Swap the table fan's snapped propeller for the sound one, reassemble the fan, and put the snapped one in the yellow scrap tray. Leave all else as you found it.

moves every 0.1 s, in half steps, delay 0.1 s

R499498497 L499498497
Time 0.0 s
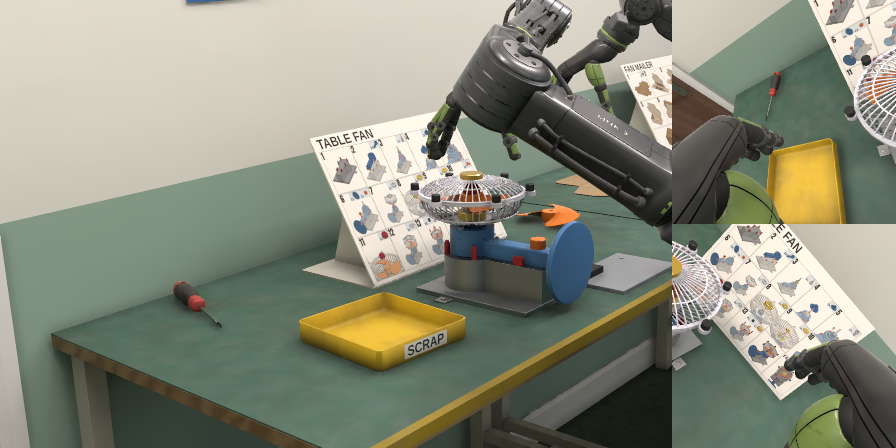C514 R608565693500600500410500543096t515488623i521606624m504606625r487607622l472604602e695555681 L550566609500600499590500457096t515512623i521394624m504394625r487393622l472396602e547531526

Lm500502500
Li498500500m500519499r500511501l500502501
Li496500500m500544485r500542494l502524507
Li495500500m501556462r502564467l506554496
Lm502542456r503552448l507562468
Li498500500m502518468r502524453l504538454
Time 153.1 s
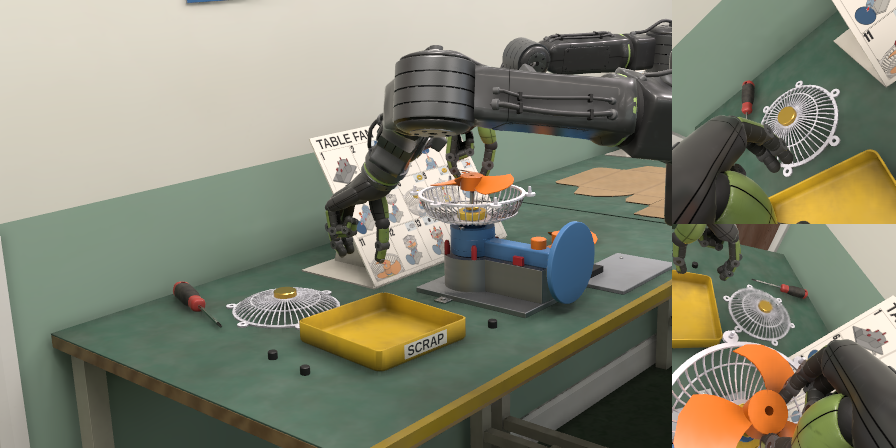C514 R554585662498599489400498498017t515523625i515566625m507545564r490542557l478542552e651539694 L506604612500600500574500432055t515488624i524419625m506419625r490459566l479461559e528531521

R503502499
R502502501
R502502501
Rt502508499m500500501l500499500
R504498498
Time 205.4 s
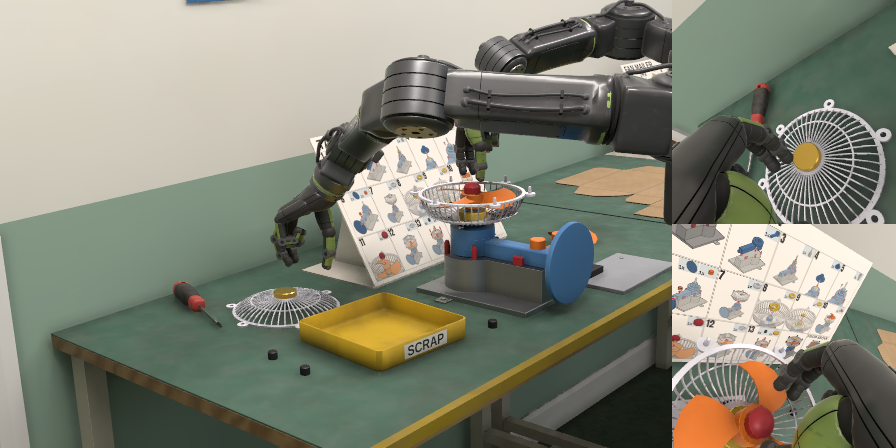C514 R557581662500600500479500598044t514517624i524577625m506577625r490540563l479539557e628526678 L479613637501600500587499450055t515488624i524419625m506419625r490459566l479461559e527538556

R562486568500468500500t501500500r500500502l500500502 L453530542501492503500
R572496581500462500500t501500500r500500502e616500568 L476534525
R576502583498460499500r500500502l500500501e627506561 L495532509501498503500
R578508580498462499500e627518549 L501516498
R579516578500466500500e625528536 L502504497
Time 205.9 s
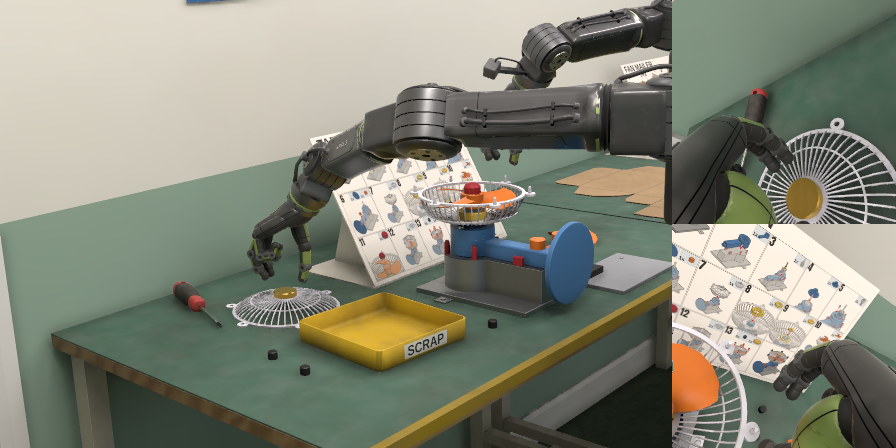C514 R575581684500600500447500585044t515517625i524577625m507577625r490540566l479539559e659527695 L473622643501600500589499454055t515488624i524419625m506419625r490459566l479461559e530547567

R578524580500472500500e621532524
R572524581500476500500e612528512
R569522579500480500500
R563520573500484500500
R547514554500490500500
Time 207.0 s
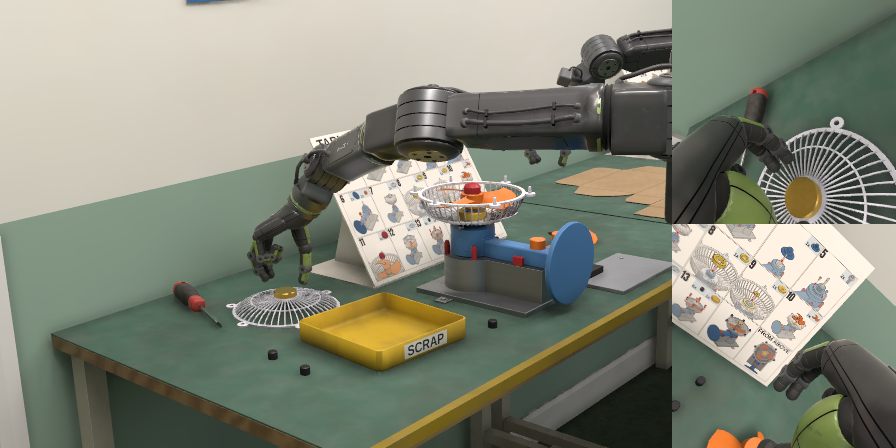C514 R598589711500600500427500568044t515517625i524577625m507577625r490540566l479539560e693536697 L473622643500600500589500454055t515488624i524419625m506419625r490459566l479461559e530547567

hold
R499496495 L500496496
hold
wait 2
R501498498t500499500i499501501m500499500
Rt500493501i498509502m499491497
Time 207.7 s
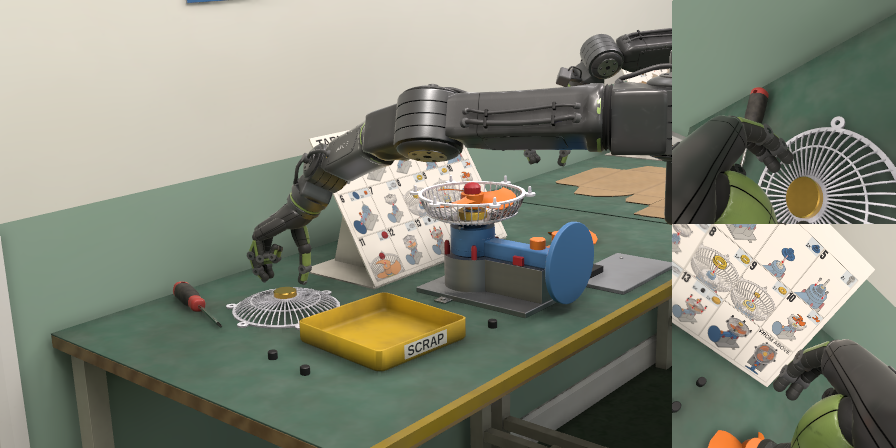C514 R598588711500600500427500568044t515517625i524577625m507576625r490540566l479539560e693536697 L473622643500600500589500454055t515488624i524419625m506419625r490459566l479461559e530547567

Rt500483501i495519501m498475480
Rt500475499i494524498m499469459
Rt501478498i494520497m501479460
Ri496511497m501491474
Rm501499488
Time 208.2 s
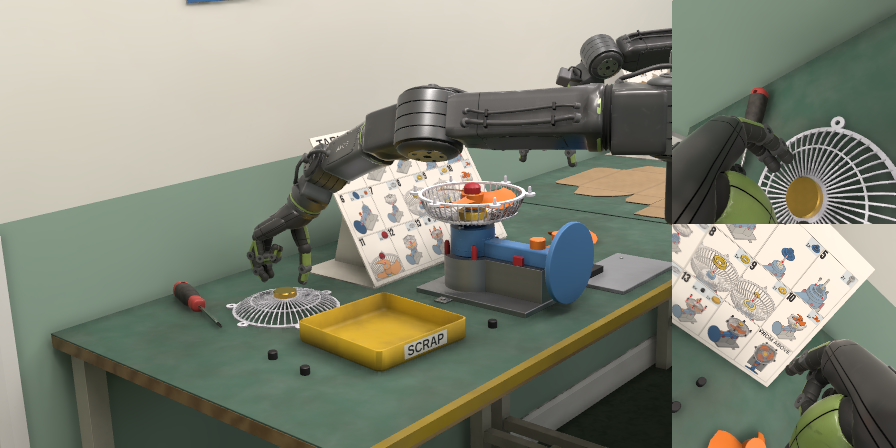C514 R598588711500600500427500568070t515490624i516605624m506544581r490540566l479539560e693536697 L473622643500600500589500454055t515488624i524419625m506419625r490459566l479461559e530547567

Rm500500493
hold
Rt500499500m500500498
hold
hold
L502514497t500497500i500503500m500502500
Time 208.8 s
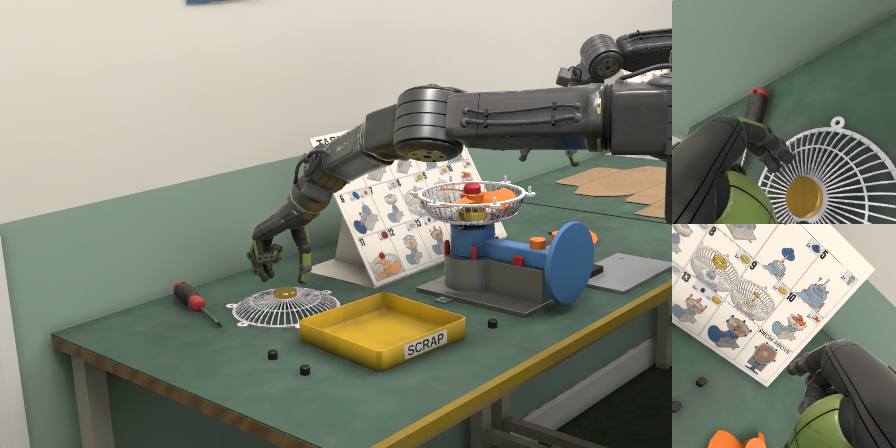C514 R598588711500600500427500568071t515488623i515604624m506544574r490540566l479539560e693536697 L473622643500600500589500454055t515488624i524419625m506419625r490459566l479461559e530547567

L502528497t500495500i500505500m500505500
L502528497t500495500i500505500
L502518497t500495500i500505500m500505500
L502508497t500496500i500505500m500505500
Lt500496500i500505500m500505500
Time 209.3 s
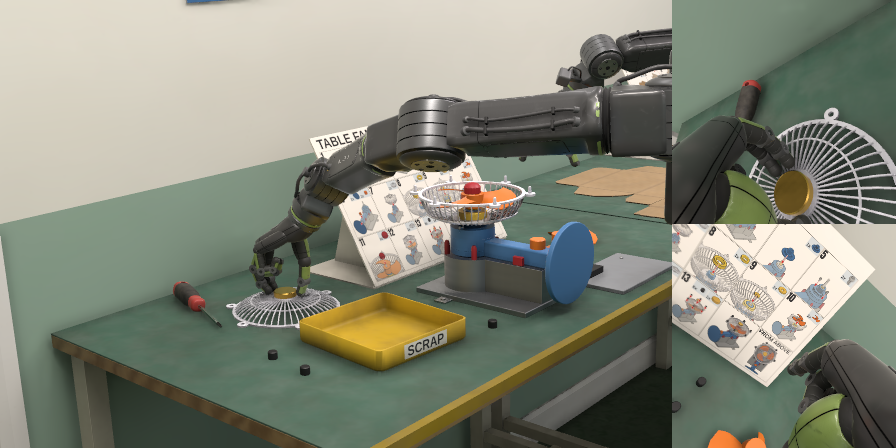C514 R598588711500600500427500568071t515488623i515604624m506544574r490540566l479539560e693536697 L473627643500600500589500454041t515482624i524426625m506425625r490459566l479461559e531551568

Lt500496500i500505500m500505500
Lt500496500i500505500m500505500
Lt500499500i499500500m500505500
Lt500497499i499502499m500501499
Lt500488498i499506499m500504499r500500498l500500499
Lt501480495i499510498m500508497r500500497l501500497
Lt501478495i499511498m500510497
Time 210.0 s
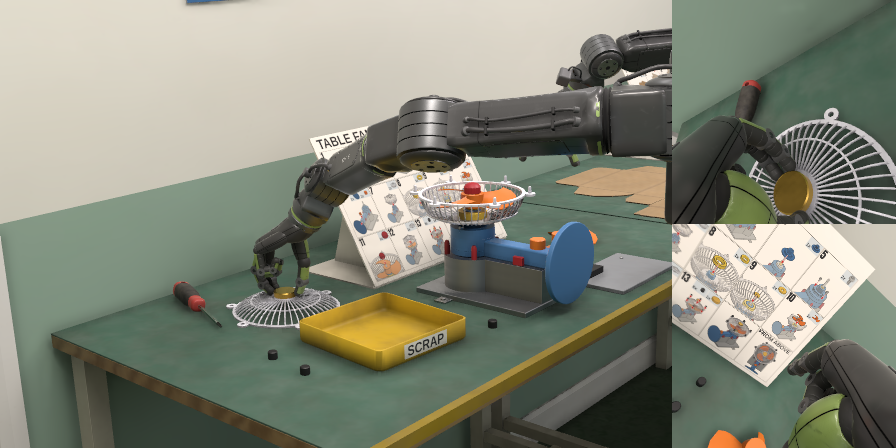C514 R598588711500600500427500568071t515488623i515604624m506544574r490540566l479539560e693536697 L473627643500600500589500454035t515478624i524429625m506428625r490459565l478461559e531551568

L502496497i499512497m500511497r500500497
L502480497r500500497l501500498
L502458497l500500498
L507438497500502500500t502479494r500500497l500500498
L515424495500506500500l500500498
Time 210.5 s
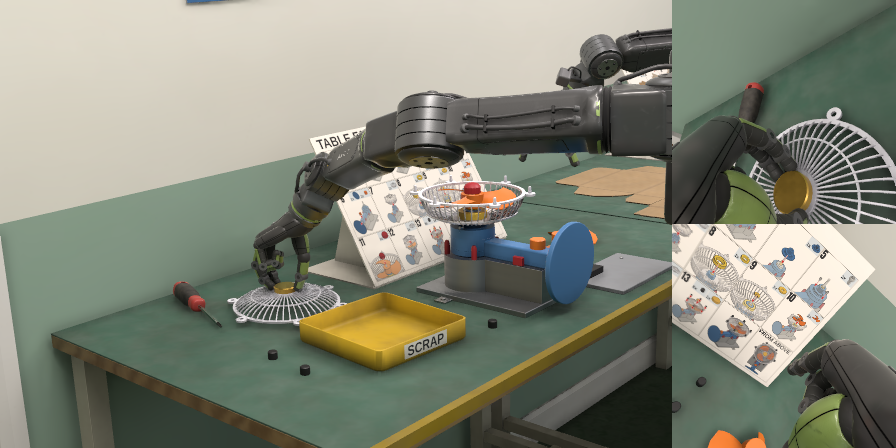C514 R598589711500600500427500568071t515488623i515604624m506544574r490540566l479539560e693536697 L473622642500600500589500454033t515477624i524430625m507429625r491459560l479461555e529546566

L531410491500512500500r499499497l500499498e490438463
L547400489500518500500
L558396493500524500500
L562398498500528500500r500499498l500499498
L563402503501532498500e502454466
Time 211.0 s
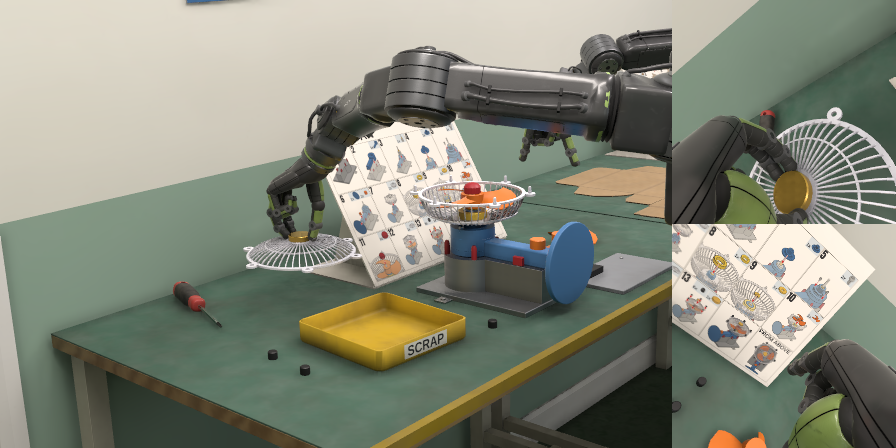C514 R598588711500600500427500568071t515488623i515604624m506544574r490540566l479539560e693536697 L484597641499600500580501440033t515477624i524430625m507429625r490459557l478460553e527530553

L568404508499536497500e506456471
L572408509498538499500e506464478
L579414508500540500500e506470483
L588434509501542498500e506476487
L600456509501544498500e502488492
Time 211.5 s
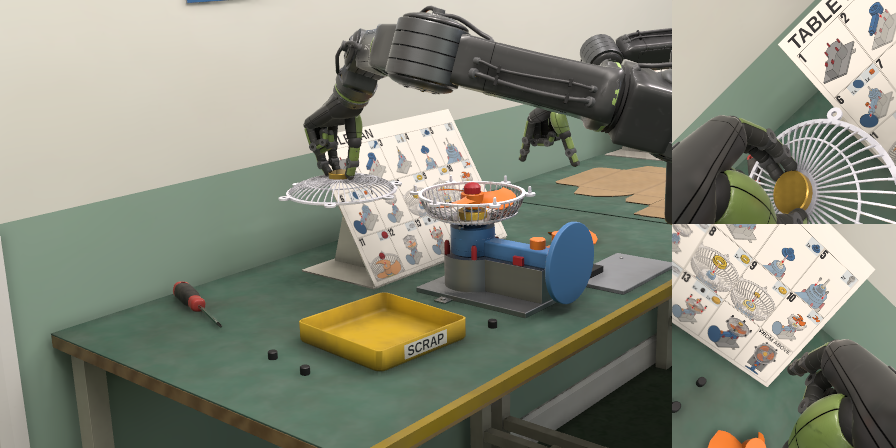C514 R598589711500600500427500568071t515488623i515604624m506544574r490540566l479539560e693536697 L504573644499600500554501416033t515477624i524430625m507429625r490458556l478459551e529520546

L607486509500544500500e499500497
L611508509500544500500e498506503
L607516509499542497500e499506509
L598514508499540497500
L577510504500530500500
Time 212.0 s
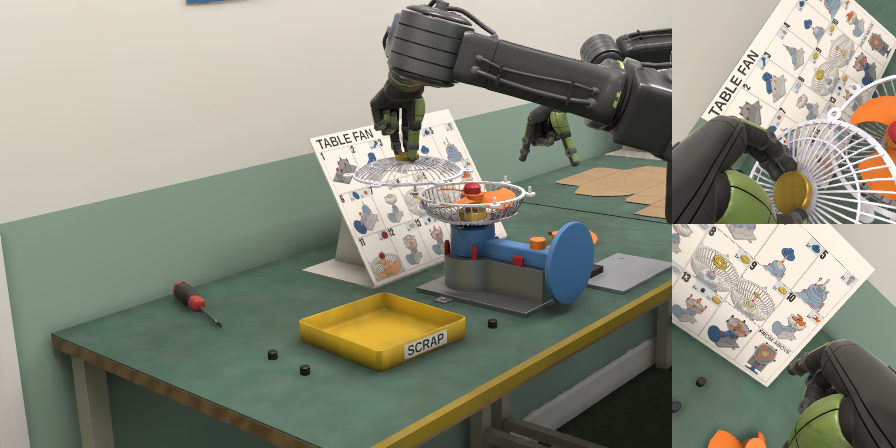C514 R598589711500600500427500568071t515488623i515604624m506544574r490540566l479539560e693536697 L532572647500600500516500401033t515477624i524430625m507429625r490458556l478459551e529520546

L550506502500520500500t503479494r500499500l500499500
L526502499
L508500498501502498500
hold
hold
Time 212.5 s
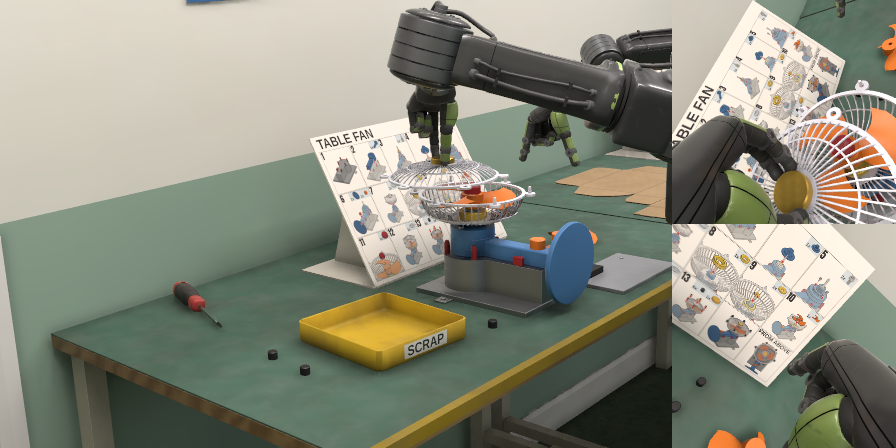C514 R598588711500600500427500568071t515488623i515604624m506544574r490540566l479539560e693536697 L542574647500600500504500400033t516477624i524430625m507429625r490457556l478458551e529521547

hold
hold
L499498497
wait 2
L517500510
L536502526
L548504536501500503500
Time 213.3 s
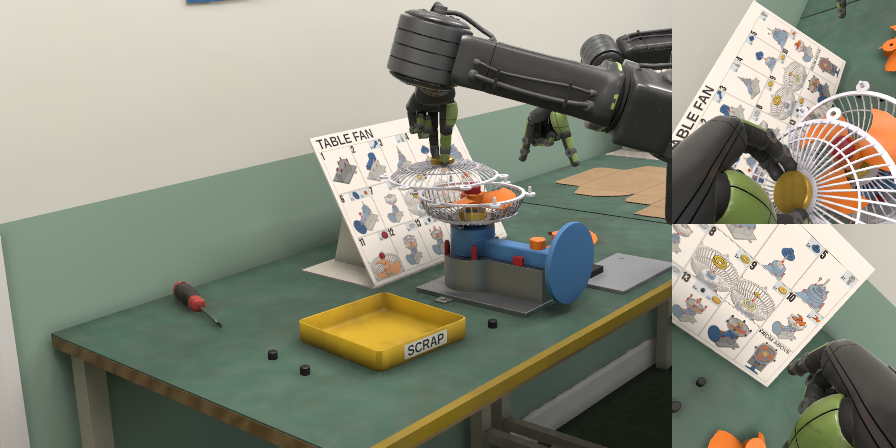C514 R598588711500600500427500568071t515488623i515604624m506544574r490540566l479539560e693536697 L544574649500600500504500400033t516477624i524430625m507429625r490457556l478458551e529521551

L552504538e515486549
L546512532502500501500e514492546
L534520525e510500537
L519524511
L506520501
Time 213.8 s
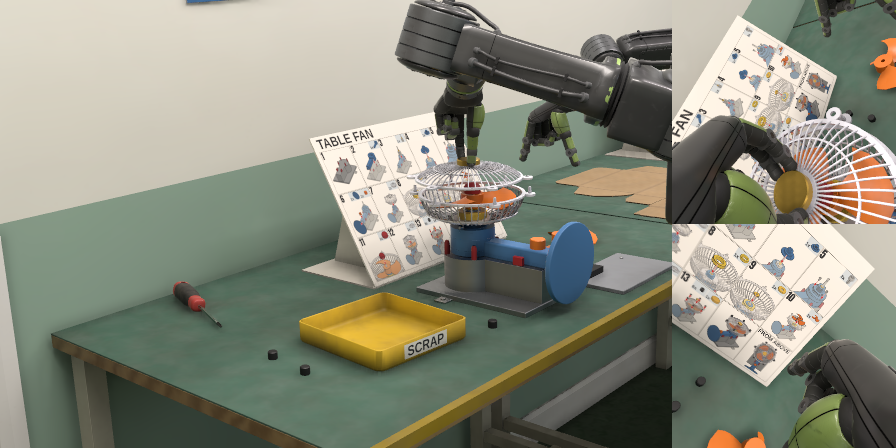C514 R598589711500600500427500568071t515488623i515604624m506544574r490540566l479539560e693536697 L555578659499600500504500400033t516477624i524430625m507429625r490457556l478458551e532519561

L499512497
hold
hold
L500498496
L501498494
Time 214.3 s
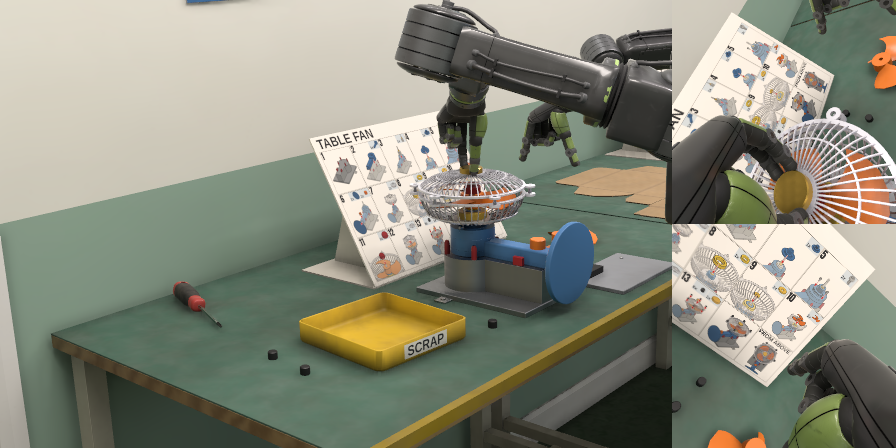C514 R598588711500600500427500568071t515488623i515604624m506544574r490540566l479539560e693536697 L555581659499600501504501400033t516477624i524430625m507429625r490457556l478458551e532520562

L503498495500502500500
L503498499
L502498501500500500500
L499500497
L498502496
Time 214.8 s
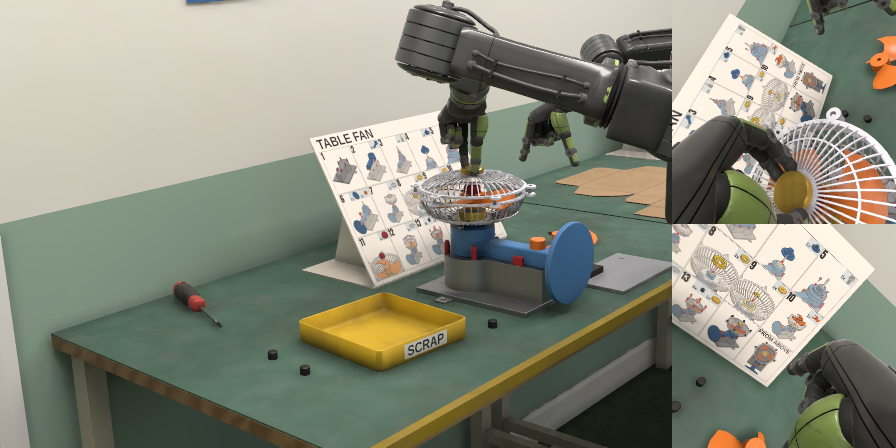C514 R598589711500600500427500568071t515488623i515604624m506544574r490540566l479539560e693536697 L555581659499600501503501400033t516477624i524430625m507429625r490457556l478458551e532521562

hold
hold
hold
L500502496
L500504496502498501500
L499504497
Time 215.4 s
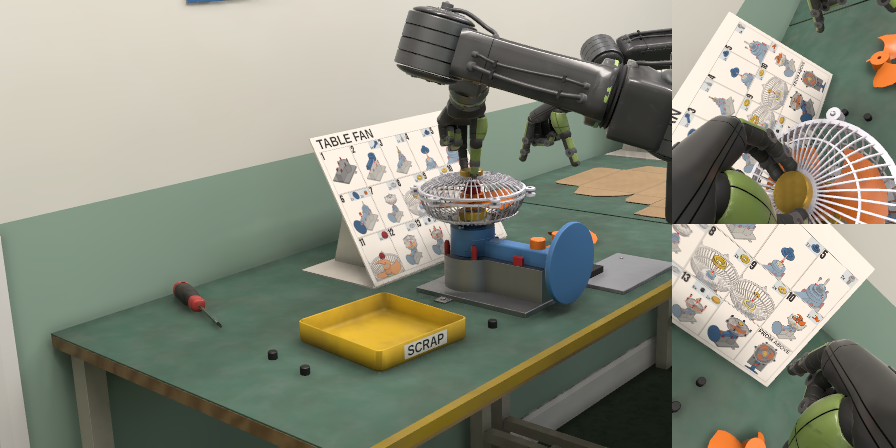C514 R598589711500600500427500568071t515488623i515604624m506544574r490540566l479539560e693536697 L555582659499600501504501400033t516477624i524430625m507429625r490457556l478458551e532521562

hold
hold
L500498496
L501498494
L503498495500502500500
hold
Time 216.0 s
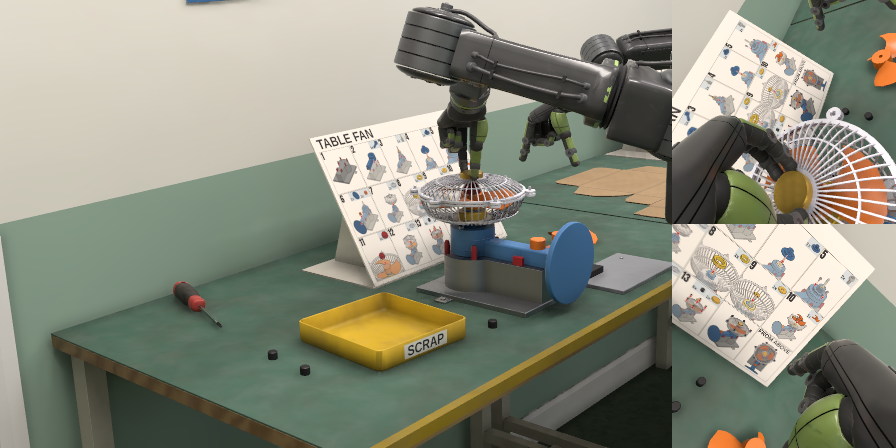C514 R598589711500600500427500568071t515488623i515604624m506544574r490540566l479539560e693536697 L555583659499600501504501400033t516477624i524430625m507429625r490457556l478458551e532521562

L503498499500500500500
L500498500500498500500
hold
L499502497
L500504496
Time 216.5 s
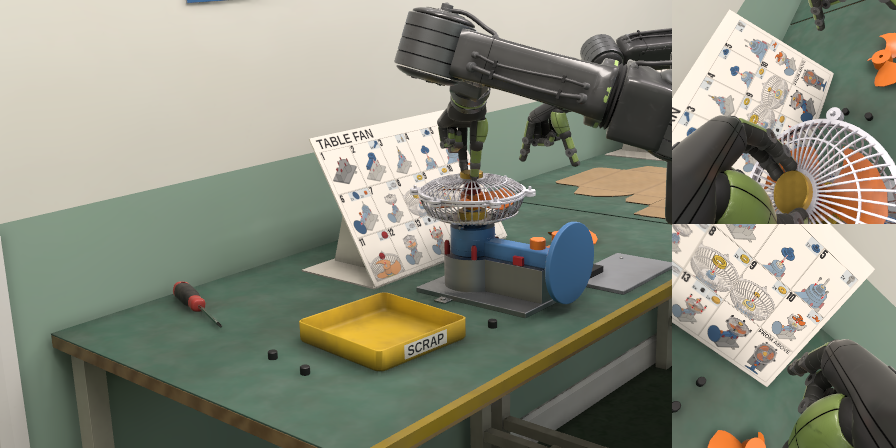C514 R598588711500600500427500568071t515488623i515604624m506544574r490540566l479539560e693536697 L555583659499600501504501400033t516477624i524430625m507429625r490457556l478458551e532522562

hold
hold
R499518483500496500500t500507501i500495501 Lt502484496i499509498m499508497
R495542466500492500500t500514501i500488501 L500498496t501495499i500503499m500503499
R491568450500486500500t500514501i500488500 Lt500501500i500499500m500499500
R488588434500482500500t500511501e481526505 L499494497t500503500i500497500m501497500
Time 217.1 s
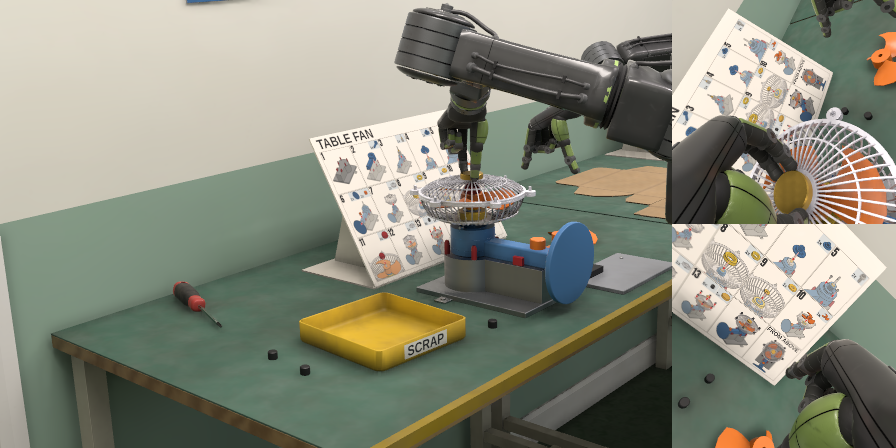C514 R597595707500600500424500565058t515496624i515594627m506544574r490540566l479539560e692540698 L555583659499600501504501400034t516478624i525429625m506429625r490457556l478458551e532522562

R488598427500482500500i500492489e471530506 L499476497t500505500i500495500m500495500
R486598426502480501500t499501497i500488482 L500458496t500517500i500483500m500483500r500500503l501502502
R489596430502480501500t500504493i501490484 L502466497t500521500i499479500m500479500r500501504l500501503
R490594435499482502500t500509486i501491491 L501484498m500484500r500502507l500501504
R495576457499488502500t501510484i501497498 L499492497t500508500r500501504l500501503
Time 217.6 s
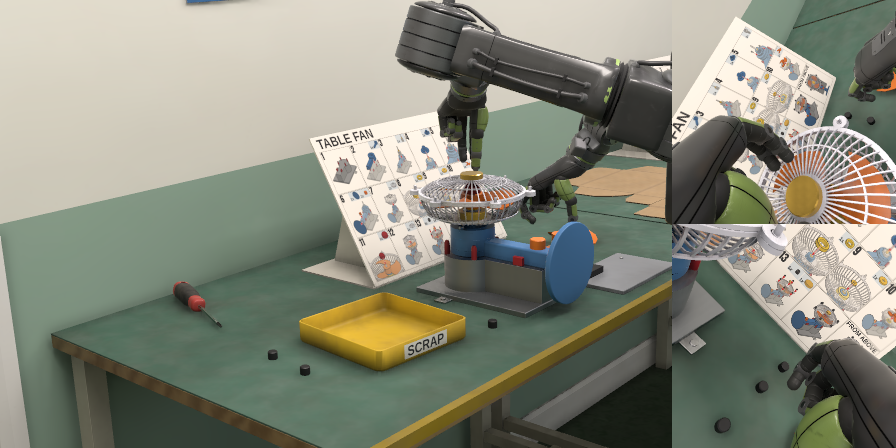C514 R594622688500600500414500550038t516507621i516577608m506544574r490540566l479539560e684551699 L555577659499600501504501400072t515496624i524410626m507409626r490458559l478459553e532519561

R500552484t500511488i500496500 L499496497r500499504l501503504
R500526496500498500500t499502500i500497499 Lr500500502l501502503
Rt500510500i502487496m500500498r500500498l500500498 Lr500500502l501500504
Rt500502498i500499500m500499500r500501500l501500500 Ll500500502
Rt501500496m500500501r500500501l500500501 Lr500501501l500500501
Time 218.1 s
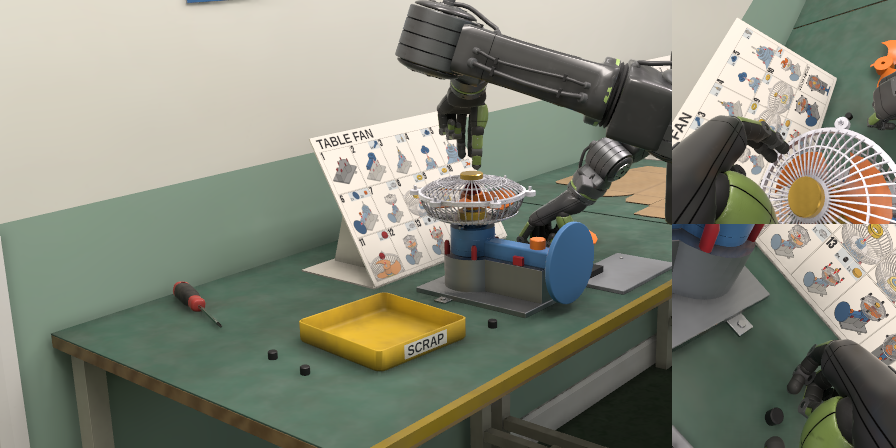C514 R593632684500600500411500546020t516520610i518567605m506544573r490540565l479539559e682555698 L555577659499600501504501400081t515501624i524406625m507406625r490459564l479461559e532519561

Rm500500501r500500501l500500501
Rt500503498i500498499 Lt500501500i499498500m499505499
Rt501515496i502487495m500500497r500500497l500500498 Lt499505500i496494500m498523492r500500501
Rt502524492i504479489l501500497 Lt500508499i494491499m499544472
Rt503523491i504481490m500500497r500500497 Lt500509499i493492499m500542457
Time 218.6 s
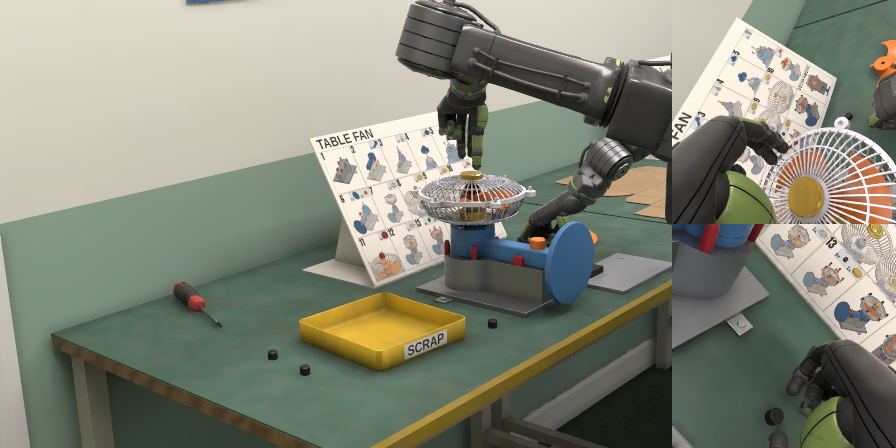C514 R593632684500600500411500547010t517528605i518563604m506543573r490540565l479539559e682555698 L555577659499600501504501400078t515504625i521401625m505421621r490460566l479461559e532519561

Rt502515494i502490496m500500497r500500497l501501497 Lt500507499i495495499m503525460
Rt501507499i500498502m500500497r500500497 Lm502508477
Rm500500497r500500497l500500498 Lm500502491
Rt501505498i500496499m500500497r500500497l500500498 Lm500501497
Rt501504496i500496497m500500497l500500498 Lm500500498
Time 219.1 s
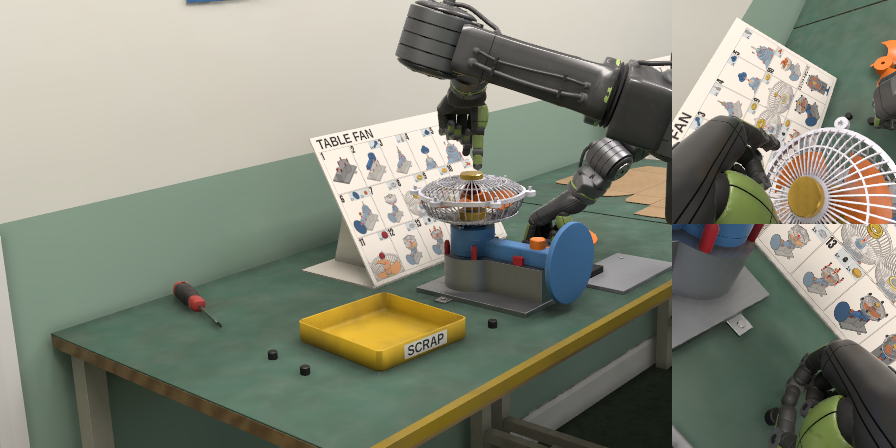C514 R593632684500600500412500547000t518542602i520554602m506544568r490540560l479540555e682555698 L555577659499600501504501400072t515512623i515396624m506456576r490459566l479461559e532519561

Rt498479504i497518505m500500503r500500503l500499502
Rt498479505l500499503
hold
Rm500500505r500500502l500500502
Rr500500502l500500502
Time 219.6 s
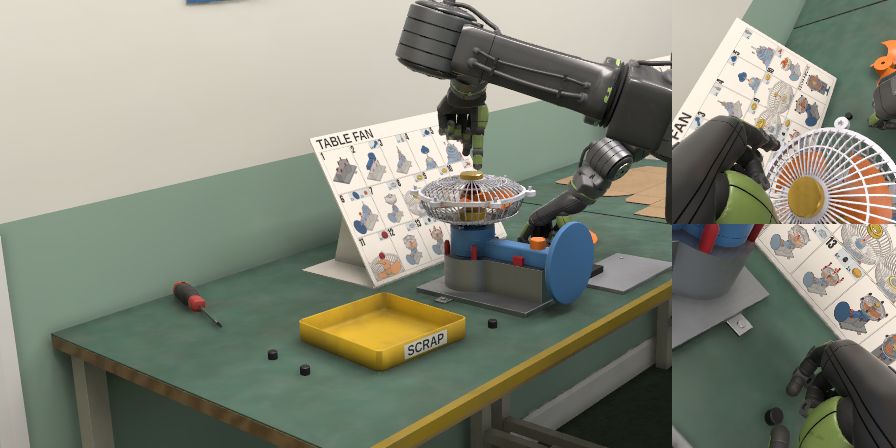C514 R593632684500600500412500547020t516523606i517572607m506543571r490540563l479539557e682555698 L555577659499600501504501400072t515512623i515396624m506456574r490459566l479461559e532519561

hold
Rr500500502l500500502
hold
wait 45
R501510498t501505500i500496500e493500500 L487492506504512500500t500492501i500504501
R503520499 L476488513507524500500t500490501i500510501
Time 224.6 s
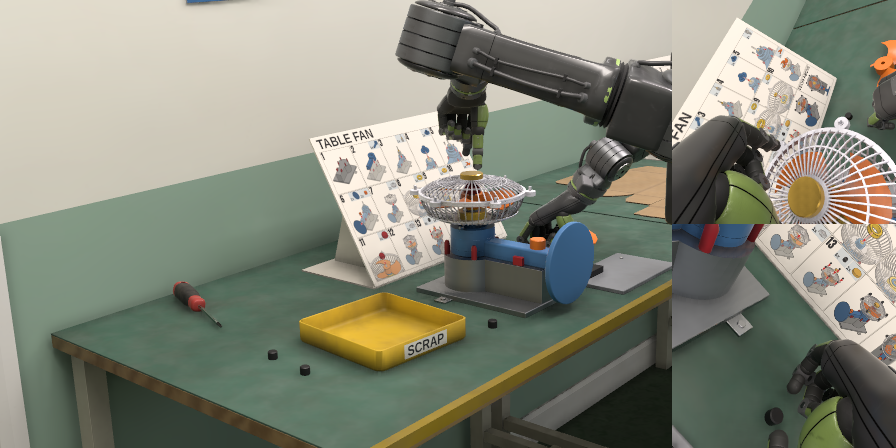C514 R593633684500600500412500547021t516522606i517572607m506543574r491540565l478539559e682555698 L555577659498600501503501400071t515512623i515396624m506456574r490459566l479461559e532520561

R501520498i501495500 L473490509507526500500t500491501i500505501
R501514498i500495500 L481494500505526499500t500495500
R501506498t500501500 L485496491504532498500t500496501i500499500
Rt500501500i500495500 L483498485505542499500t500489501i500509501m500500498r500500499l500499499
Rt500503500i500495500 L480500479505552499500t500496501i500503501m500501500r499500500l500499500e489548498
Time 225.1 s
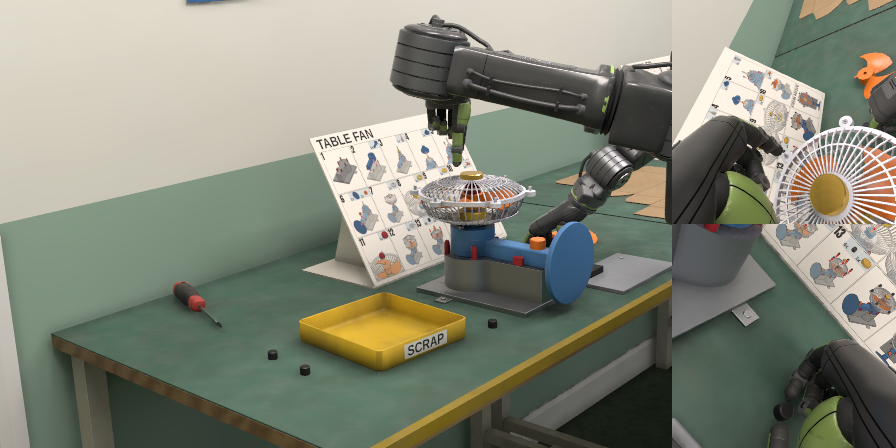C514 R594637685500600500411500547012t517527606i517565607m506543574r491540565l478539559e681557698 L549575660501600506475506403056t515500624i515403626m506456574r490459566l479461559e529530559

Rt500504500 L480502476503560499500t500488500i500510501m500500498r500500498l500499499e495544504
Ri501495500 L485504479503554499500t500506499i500497498m500500501r500500501l501500501e500538516
Rt500503500i500495500 L492504486504544498500i500497498e503526518
Rt500503500 L496502491504536498500e505518522
R501494498t500499500i500499500 L498502492503534499500
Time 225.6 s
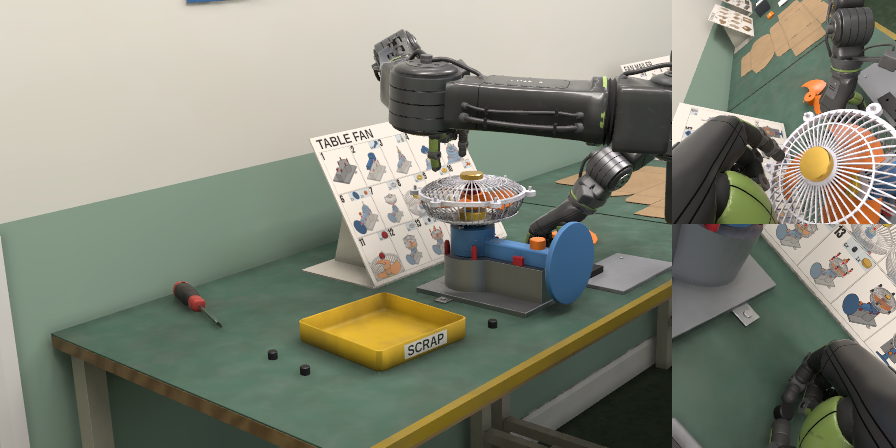C514 R594637685500600500411500547004t517531607i518559608m506543574r491540565l478539559e681557698 L545576656507599508434511426053t515499624i515407625m506456574r490460566l479461559e528538562

R501478498t501504497i501496497m500500499r500501499l501500499 L498504492501540498500
R503460499502504501500t502509495i502491494m500500497r500500497l501500497 L496508491502548497500
R509436508500514500500t502513494i503489493 L498508492501542498500
R516418512500526500500t501510495i502489494m500500497r500500497l501500497e515462502 L500504493501530498500
R514410497500538500500t501512494i501487493m500500497r500500497l501500497e498460503 L501498494500516500500
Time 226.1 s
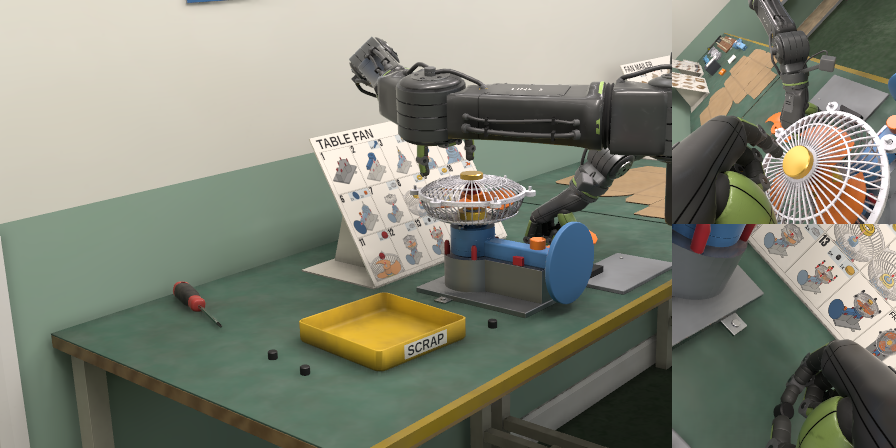C514 R595626686500600500415500553002t518533605i521558607m506543572r491540563l479539557e685551698 L545578654512599506412514456055t515501624i515406625m506456574r490459566l479461559e532542571

R507410476501546498500m500500497 L500498496
R497412447501552498500t502511495m500500497r499500497l500500498
R487414424501556498500
R483418412501556498500m500500497r500501497l500501498e372468490 Le502498504
R482422407501554498500e359448473
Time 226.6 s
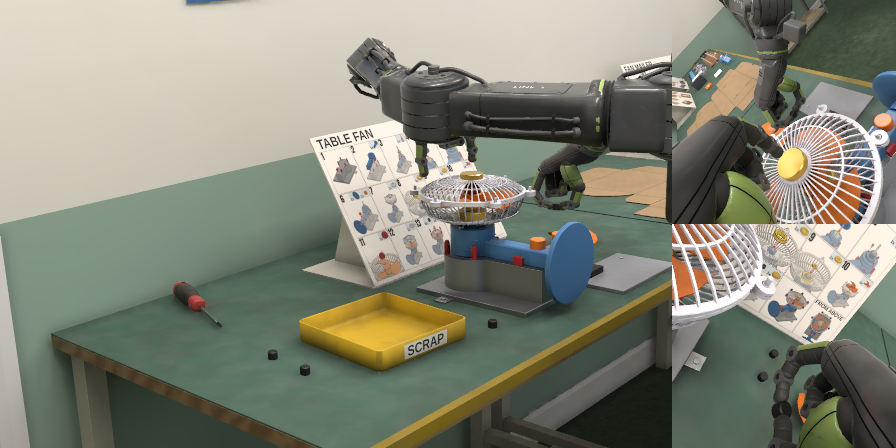C514 R595603675499600500448500586001t517534606i526556608m506543567r490540559l479539554e666544698 L545578654513599506410514460055t515501624i515406625m506456574r490459566l479461559e532542572

R478424405501556498500t503512494i495487492m500500497r500501498e355418454
R476430408499556497500t504512493r499501499l500501499e368398436
R474444428501552498500e395406430
R472466450501546498500t504511494m500501499r500501499e425428435
R465490477498540499500e446450446
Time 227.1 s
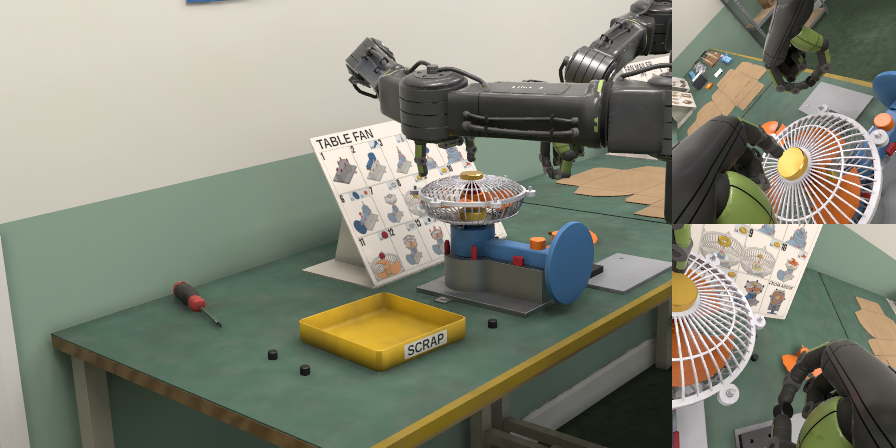C514 R589586653500600501496499600001t518534606i520558609m506543564r490541557l479541552e635521682 L544578654513599506410514459055t515501624i515406625m506456574r490459566l479461559e532542572

R459508498500538500500i501486491m500501499r500502499l500501499e456466452
R462514509500534500500e462478458
R467510508500528500500e471484466
R482504503e484492481
R498500499500504500500
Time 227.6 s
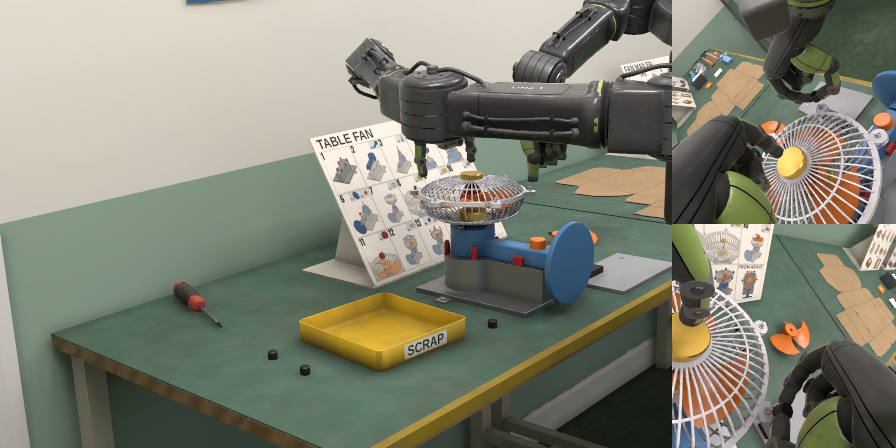C514 R579588652501600500527500596002t519534606i520558609m506545563r490543556l478542551e627515672 L544578654513599506410514459055t515501624i515406625m506456574r490459566l479461559e532542572

hold
hold
hold
hold
R502500501
L504498500
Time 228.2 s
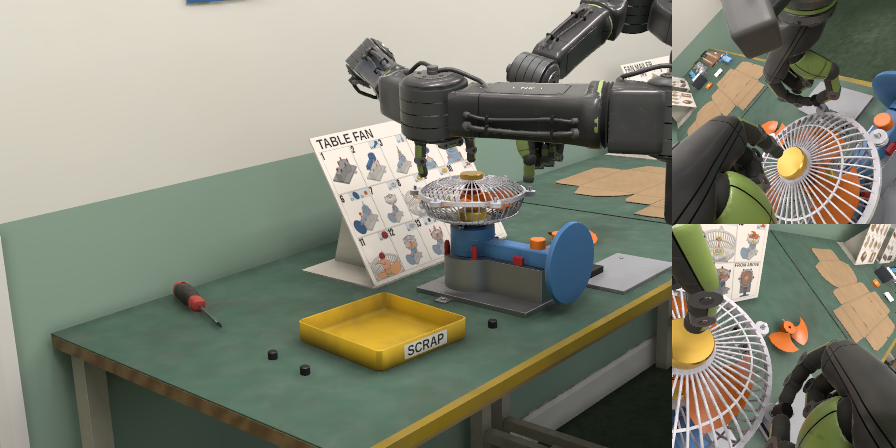C514 R579588652501600500528500596002t519534606i520558609m506545563r490543556l478542551e627515672 L544578654513599506410514459055t515501624i515406625m506456574r490459566l479461559e532542572

hold
hold
hold
L503510499500498500500
L502522497
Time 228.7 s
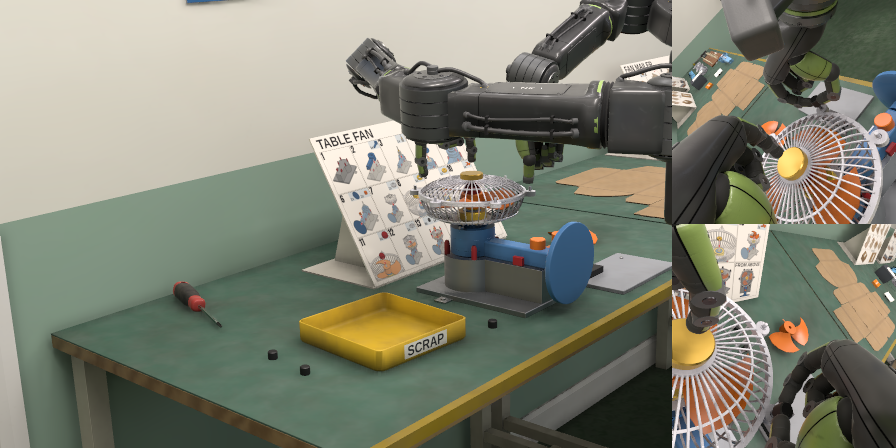C514 R579588652501600500528500596002t519534606i520558609m506545563r490543556l478542551e627515672 L545578654512599506410514459055t515501624i515406625m506456574r490459566l479461559e532542572

L500526496
L499520497
L499516497
L498516496
L497520498i500502501
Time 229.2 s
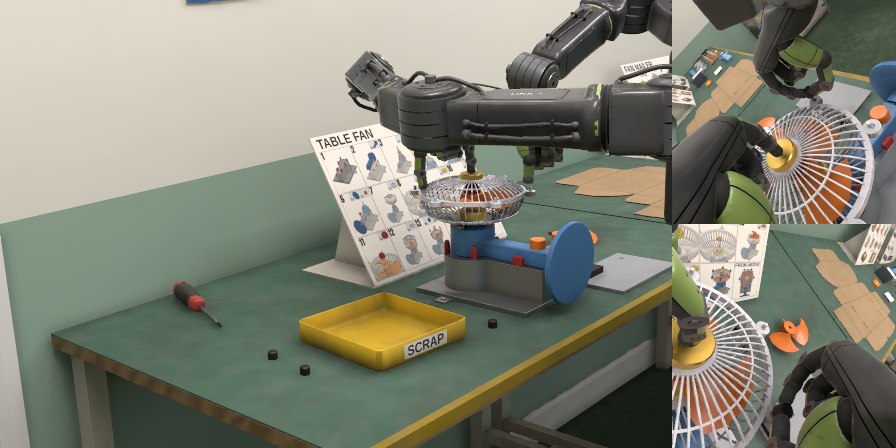C514 R579588652501600500528500596002t519534606i520558609m506545563r490543556l478542551e627515672 L544583653513599507410515459056t515501624i515403624m506456574r490459566l479461559e532545571

L498522499i500504501
Li500506502
Li500508502
Li501510502
Li501511502
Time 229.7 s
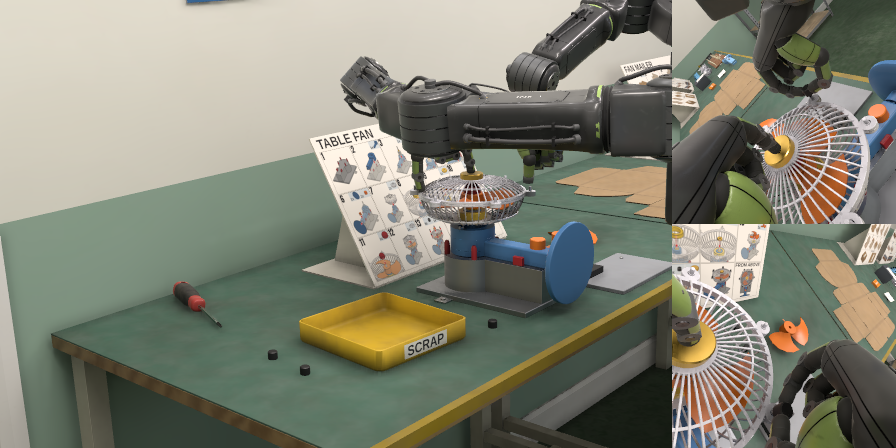C514 R579588652501600500527500596002t519534606i520558609m506545563r490543556l478542551e627515672 L543584653515598508410517459058t515501624i515400624m506456574r490459566l479461559e532546571

Li501512502
R504504505 Li501512502
R506508506 Li501513502
R504510505 Li501514502
R503508502
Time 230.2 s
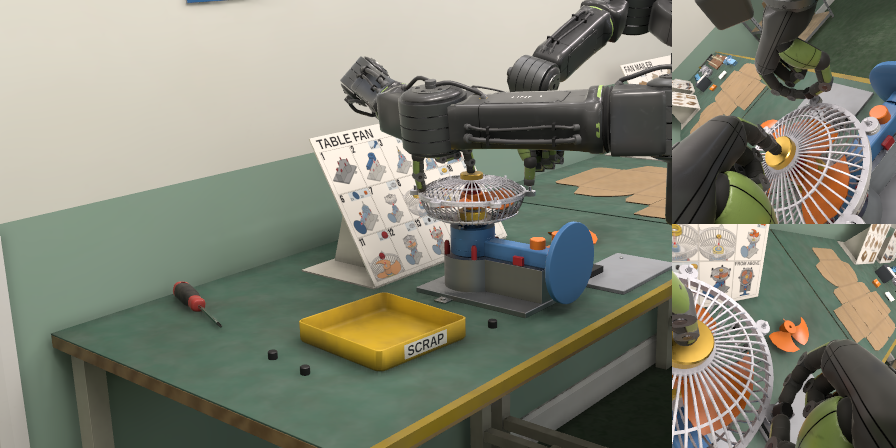C514 R579590653501600500528500596002t519534606i520558609m506545563r490543556l478542551e627516673 L543584653516598508410518459057t515501624i515402625m506456574r490459566l479461559e532546571

Li500515502
Rt502511495i501486490 L501520498
Li501516502
hold
R500500500t503513493i501484488 Li501516502
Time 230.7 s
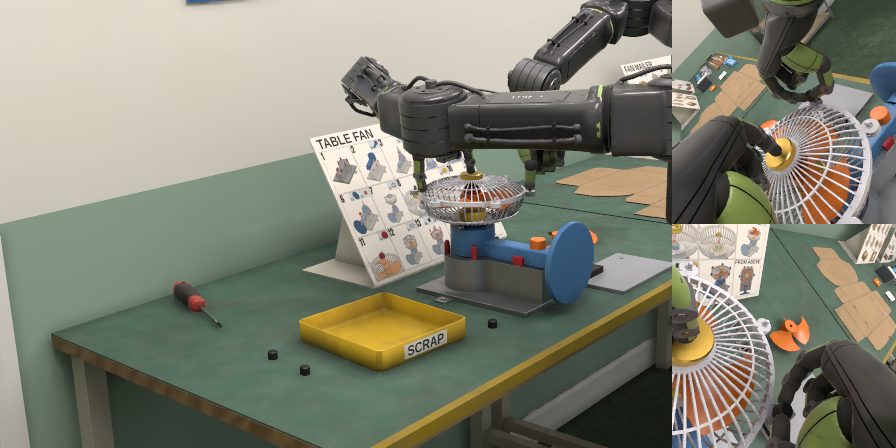C514 R579590653501600500528500596002t518534606i521557608m506545563r490543556l478542551e627516673 L544584653516598508410518459056t515501624i514403625m506456574r490459566l479461559e532546571

R500506500t503516492i501482487 Li501517502
R500512500t503514493i502483488
R502514501i503484489 Li501517501
R503514499t503515492 Li502518501
R503514499t502517491i504482487
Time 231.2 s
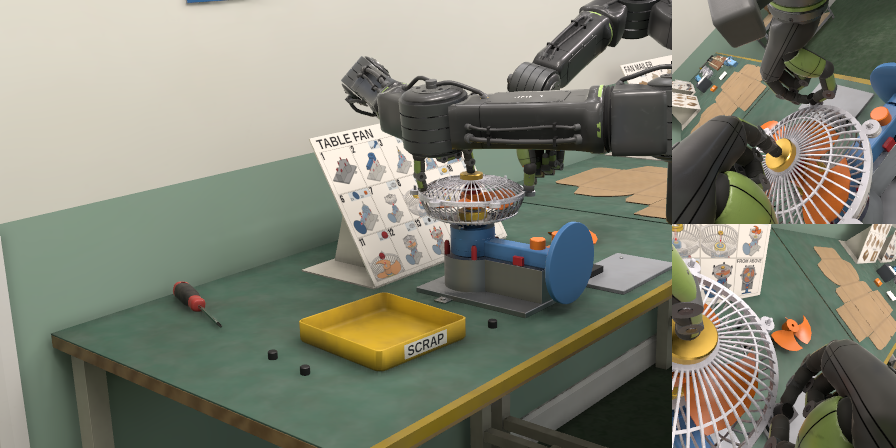C514 R579592653500600500528500596003t519533606i518558607m506545563r490543556l478542551e626517673 L544584653516598508410518459056t515501624i514404625m506456574r490459566l479461559e532546571

hold
R503512499
Li502518501
Rt501513494i503486492 Li502518502
R503506499t501504499i501495498
R503502499t500499500i500501500 Li502519502
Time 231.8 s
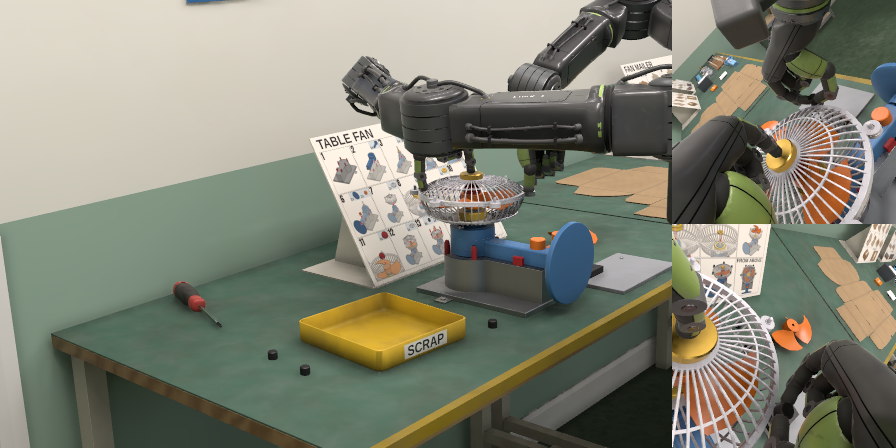C514 R579592653500600500528500596003t519533606i518558607m506545563r490543556l478542551e626517673 L544584653516598508411518459056t515501624i515405625m506456574r490459566l479461559e532546571

R503500499t500496501i500503500 L497522498
R502494501t500494501i500505500
R502476501t498487500i498515500m500499505r500498504l500498504
R504460505499496502500t497491499i498513500m500498507r500499504l500499503 Li502520501
R515464521499480502500t498495499i499508500m500498508r500498507l501498506
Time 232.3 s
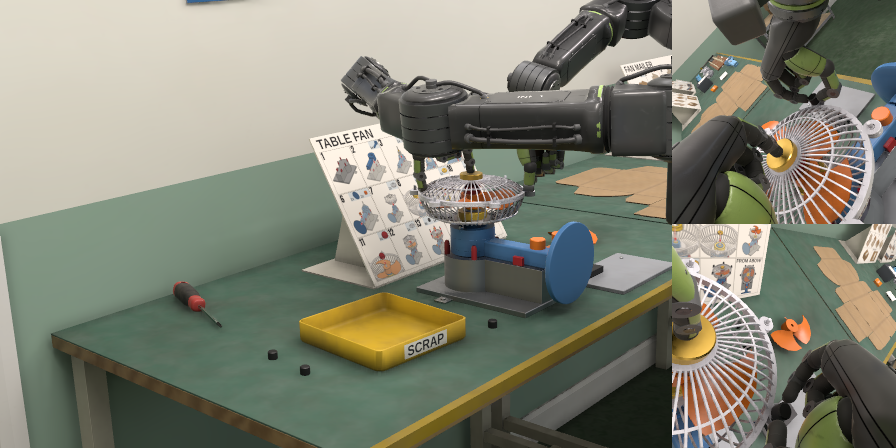C514 R579589653500600500527500596017t519523607i518568607m506544566r490542558l478541553e628515673 L544584654516598508411518459056t515501624i515405625m506456574r490459566l479461559e532546571

R529476545500462500500m500500506
R538494568500442500500m500501504r500500504l500500503e592484556 Li502520501
R543514580500428500500r500500502l500500502e617498566
R536542576500422500500t499500500r500500502l500500502e616524563
R524568568500422500500m500500501
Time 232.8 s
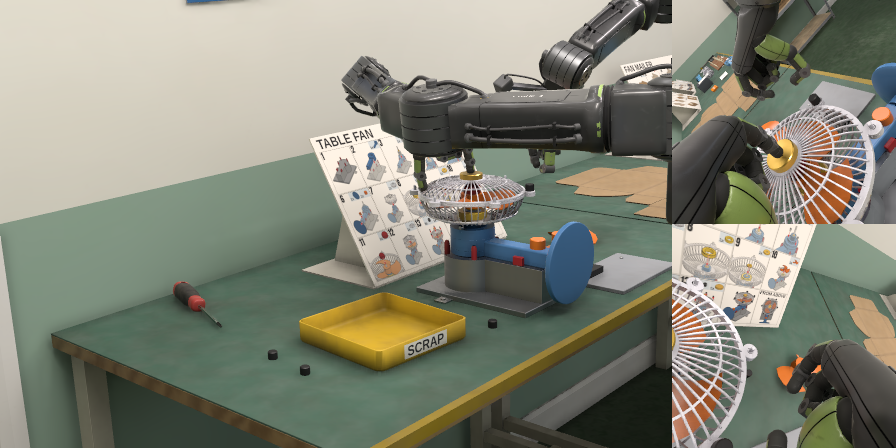C514 R588588669500600500478500598022t517521606i517573607m506543573r490541564l478540558e653514689 L544584654516598508411518459055t515501624i515406625m506456574r490459566l479461559e532546571

R508590561500424500500
R495606558499424502500r500500501
R484604561499422502500e565582528
R478598566499422502500e556582520 Li501519501
R475594572499426502500
